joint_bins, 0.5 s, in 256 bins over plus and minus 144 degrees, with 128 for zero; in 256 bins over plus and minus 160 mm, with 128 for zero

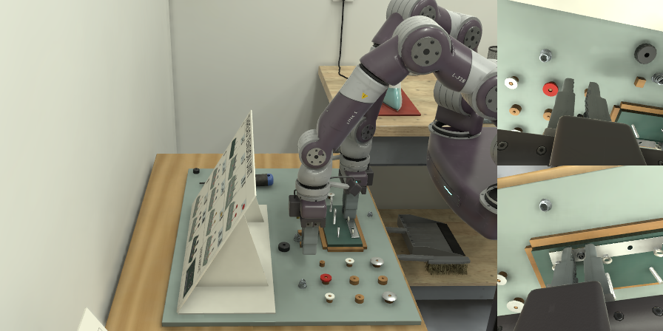R joints -30 19 36 104 -1 20 -151, 349 -24 43, 1 0 -100, -3 100 0, 14. L joints -2 33 14 99 -1 33 3, 468 177 78, 1 1 -100, 0 -100 -1, 17. Torso joints 694. Base. Camera 604 1219 781, -1 -90 -44, -100 1 0

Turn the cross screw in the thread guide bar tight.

128 128 128 128 128 128 116 0 128 128 128 128 128 128 128 45 128 128 128 128
